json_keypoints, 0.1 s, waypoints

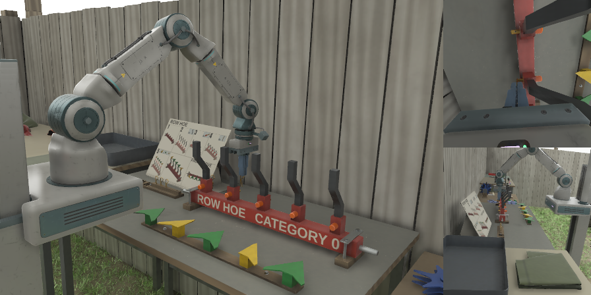R 605 -132 168, -1 0 -100, -100 1 1, 1. Base. Camera -464 -930 552, 75 63 -22, 65 -76 2
{"arm": {"points": [605.6, -132.9, 288.1, 615.5, -132.6, 168.0, 594.1, -132.3, 168.2]}, "base": [0.0, 0.0, 0.000]}

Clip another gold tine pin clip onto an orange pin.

{"arm": {"points": [605.3, -132.3, 285.8, 614.6, -132.3, 165.8, 594.4, -132.0, 165.9]}, "base": [0.6, 0.0, 0.000]}
